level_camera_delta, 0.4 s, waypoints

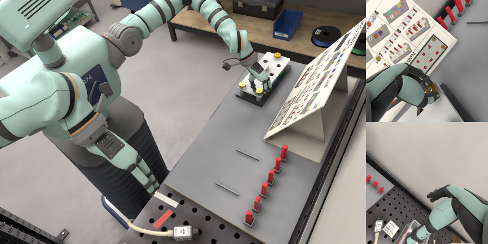R -174 463 255, 0 100 0, 76 0 -65, 81, tips 13 -10 103, 18 89 104, 3 89 105. L 149 788 739, -1 100 2, -77 -2 64, 17, tips 18 -26 103, 19 -56 105, 3 -54 104. Base. Camera 866, -14 78 62, 98 18 0

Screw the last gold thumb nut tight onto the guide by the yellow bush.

R499500499 L502499498498590500483t493482494i498514496m501505498 B500500500
